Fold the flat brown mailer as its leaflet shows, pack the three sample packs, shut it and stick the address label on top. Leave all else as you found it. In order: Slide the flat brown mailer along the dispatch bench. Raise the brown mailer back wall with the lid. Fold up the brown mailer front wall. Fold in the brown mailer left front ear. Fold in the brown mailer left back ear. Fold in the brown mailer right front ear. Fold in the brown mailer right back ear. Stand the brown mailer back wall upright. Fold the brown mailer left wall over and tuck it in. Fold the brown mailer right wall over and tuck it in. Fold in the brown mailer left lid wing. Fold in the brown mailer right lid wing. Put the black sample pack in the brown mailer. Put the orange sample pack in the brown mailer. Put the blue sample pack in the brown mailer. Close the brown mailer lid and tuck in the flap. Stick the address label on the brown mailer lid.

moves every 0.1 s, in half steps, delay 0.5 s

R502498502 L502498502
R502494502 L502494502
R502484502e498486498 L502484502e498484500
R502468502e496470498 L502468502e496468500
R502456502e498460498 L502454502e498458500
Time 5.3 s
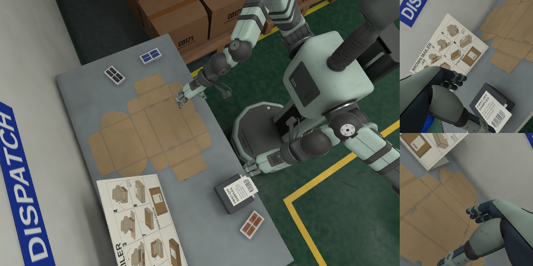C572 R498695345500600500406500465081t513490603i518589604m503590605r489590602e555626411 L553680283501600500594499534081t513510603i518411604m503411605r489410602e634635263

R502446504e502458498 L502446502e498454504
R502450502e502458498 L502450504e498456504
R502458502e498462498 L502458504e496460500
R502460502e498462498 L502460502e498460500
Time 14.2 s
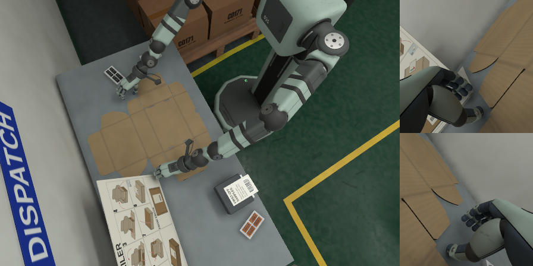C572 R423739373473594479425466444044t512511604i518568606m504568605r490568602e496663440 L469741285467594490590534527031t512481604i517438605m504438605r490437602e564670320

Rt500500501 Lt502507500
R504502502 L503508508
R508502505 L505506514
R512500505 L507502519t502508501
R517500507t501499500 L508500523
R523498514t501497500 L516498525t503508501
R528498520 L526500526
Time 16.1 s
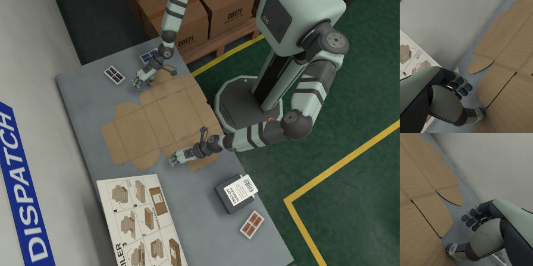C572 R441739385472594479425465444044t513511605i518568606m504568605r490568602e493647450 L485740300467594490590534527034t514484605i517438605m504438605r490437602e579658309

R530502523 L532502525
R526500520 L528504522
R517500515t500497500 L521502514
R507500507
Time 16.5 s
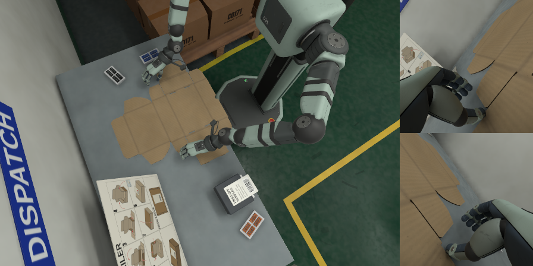C572 R451739392472594479425465444045t513511605i518568606m504568605r490568602e492642455 L496741307467594490590534527034t514484605i517438605m504438605r490437602e586656306

hold
L502502502
Rt499498500 Lt500506500i500499500m500499500r500499500
R498494502 L500498500t500507500i500498500m500498500r500498500
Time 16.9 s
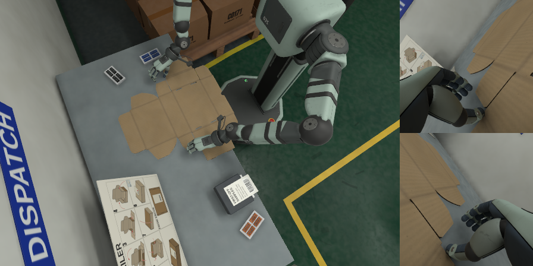C572 R458739397472594479425466444045t513511604i518568606m504568605r490568602e492640458 L502741312467594490590534527033t513483604i517438605m504438605r490437602e591656304

R496488502t500499500m500499500e497498512 L500492496
R494480504500500500500t500504500i500496500m500496500r500496500e499490512 L498482494t500507500e506494498
R494476505t501508500m500498500r500494500 L500474494
R492478503494500496500t500501500i500499500r500498500 L516474525508498505500t500498500
R490482503487498487500t500501500i500498500m500497500r500499500 L535478569519496512500t500498500m500501500r500501500
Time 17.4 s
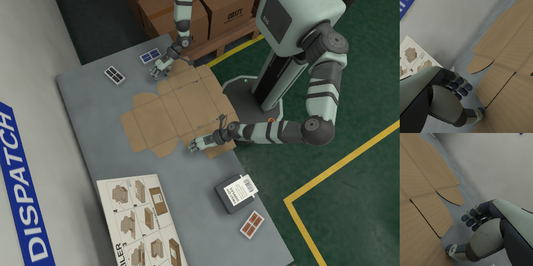C572 R459739398472594479425466444045t513511604i518568606m504568605r490568602e492640458 L504741313467594491590534527033t513484604i517438605m504438605r490437602e591656304

R488490503478496474500t500503500i500495500m500495500r500496500 L549486594531494519500t500494500i500502500m500502500r500502500
R486494503467494461500i500494500m500495500r500495500 L554494601536494521500t500494500i500503500
R484500501460492455500t500505500i500494500m500495500r500495500 L554498601540492523500t500499500i500500501m500501500r500501500
R484504499456492452500t500505500i500495500m500495500r500496500 L552502599544490526500t500498500i500501500m500501500r500501500e516570503
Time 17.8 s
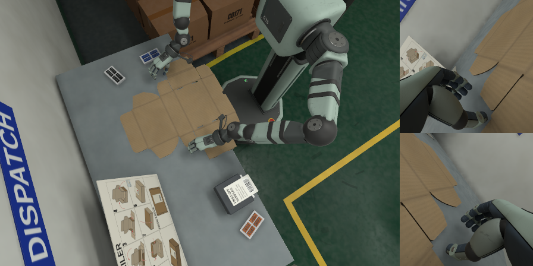C572 R458735398473594480425466443040t513513605i518565606m504566605r490565602e492638460 L503738312468594491590534527042t513491604i518436605m504436605r490435602e593654304

R486506499456492450500i500496500m500495500r500496500 L554504597548490528500r500503500
R486506499454490450500t500505500i500496500m500496500r500496500 L554502599550490528500t500490499i500506499m500503500r500505500
R488506499456490452500t500505500i500496500m500496500r500496500 L554502599550490528500t500499500i500502500m500502500r500502500
R488508499458492452500t500505500 L552506597548490528500t500497500i500503500m500504500r500502500e498622548
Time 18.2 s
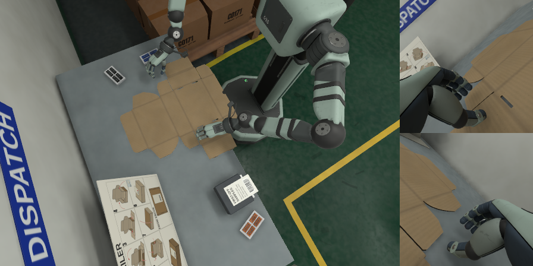C572 R455733398491593464420472446033t513516605i518561606m504561605r490561602e491638468 L512734330457590508585537538036t513486604i518437605m504437605r490437602e600658302

R488506495460492455500t500505500i500497500m500497500r500497500 L547510588540490525500t500493499i500504499m500502499e522620556
R492504495461492459500t500506498i500495498m500498499 L542514574532492521500t501480494i500511497m500505498e541604558
R496504500472494470500t501513495i500491497m500495498 L530512549521496516500t499500500i500500501m500501500e537566543
Rt500501500i500499500m500499500 L514506521509498509500t500497499i500502500m500502500e518528520
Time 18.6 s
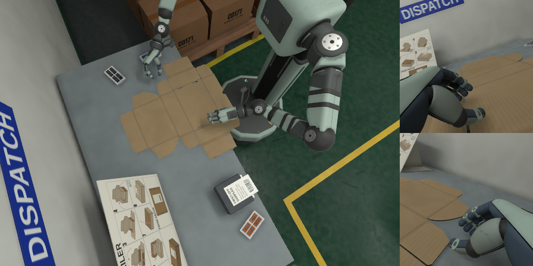C572 R453733396526573437416485448022t513521605i518555606m504556605r490556602e489653477 L523734352440573533574535558031t513483604i517439605m504439605r490440602e601675305

Rt500504499i500498500m500499500 Lt499510503i500495501m500498501
Rt501508498i500496499m500498500
Rt499496502i500503501m500501501
hold
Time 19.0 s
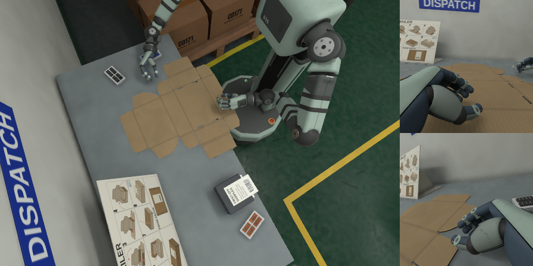C572 R451734395550538422416498445012t513527604i518551605m504552605r490553602e492676477 L532735371426549547564527572016t513473603i517446604m504443604r490442602e605700316

Rt499492502
R504496498 L504500498
hold
hold
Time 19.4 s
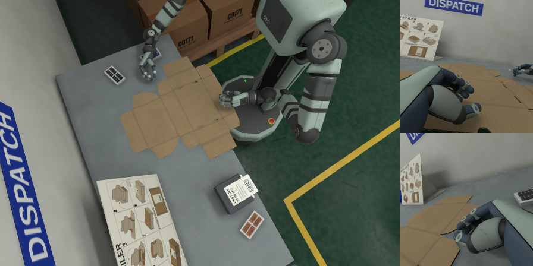C572 R450734395553531421417500445001t514534602i518546604m504550604r490552602e494682476 L534736374424544548562526574021t512477604i518444605m504443605r490442602e608703318

hold
L500510502e506506504
L498524504e513512509
L500532504e517516513
